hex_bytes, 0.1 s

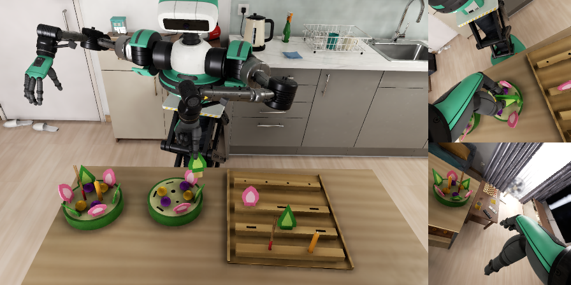R -592 537 988, 0 100 0, -26 0 -97, 96, tips 15 -12 123, 21 106 124, 4 106 125, -13 107 122, -28 104 102. L -40 599 735, 10 90 -43, 21 -44 -87, 0, tips 15 -38 124, 24 -53 126, 7 -52 126, -10 -41 58, -22 -41 52. Base. Camera 1630, 2 60 80, 100 -3 0

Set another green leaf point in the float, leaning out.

8008008008008008000008008008008008008008008008008008008008008008007196B785181282C79FFF8800800800800800800800800800800800800800800800800800800
